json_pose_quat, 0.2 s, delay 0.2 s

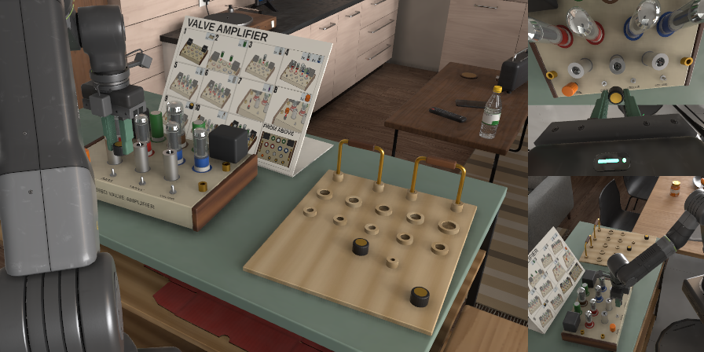R 38 526 131, 1 0 -100, 85 -53 1, 26. Base. Camera 233 -451 610, 7 87 -49, 100 -8 1
{"arm": {"position": [0.038, 0.526, 0.131], "rotation": [0.003, 0.874, 0.486, 0.001], "gripper": 0.026}, "base": [0.000, 0.000, 0.000]}

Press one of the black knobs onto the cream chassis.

{"arm": {"position": [0.014, 0.542, 0.122], "rotation": [0.001, 0.874, 0.486, 0.000], "gripper": 0.000}}
